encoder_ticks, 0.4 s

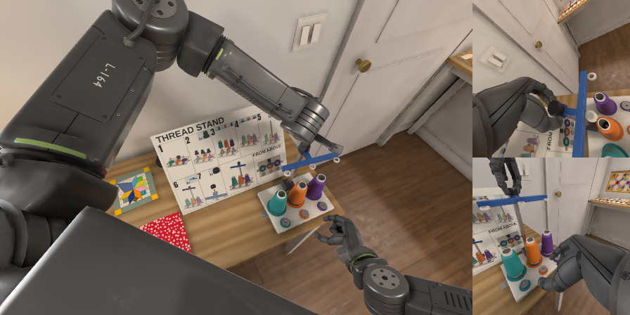R joints 62 58 -124 130 153 56 -24, 365 -119 158, 18 62 -76, 96 -27 0, 24, tips 12 13 104, 12 64 105, 5 36 63, -8 34 55, -18 33 50. L joints 102 16 -122 103 53 -57 99, 524 -4 267, -1 0 -100, -99 14 1, 30, tips 13 -20 104, 20 -62 105, 5 -63 104, -9 -34 54, -18 -33 49. Torso joints 883. Base. Head 23 56. Camera 120 27 741, 51 22 -83, 39 -92 0
2756,2706,638,3525,3792,2681,1776,24,12,13,104,12,64,105,5,36,63,-8,34,55,-18,33,50,3209,2225,657,3225,2647,1396,3169,30,13,-20,104,20,-62,105,5,-63,104,-9,-34,54,-18,-33,49,883,0,0,2048,2309,2684

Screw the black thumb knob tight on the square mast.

2756,2706,638,3525,3791,2681,1776,25,12,13,104,12,64,105,5,36,63,-8,34,55,-18,33,50,3203,2203,669,3216,2658,1330,3239,24,13,-23,104,20,-57,105,5,-58,105,-9,-34,55,-18,-34,49,883,0,0,2048,2308,2684
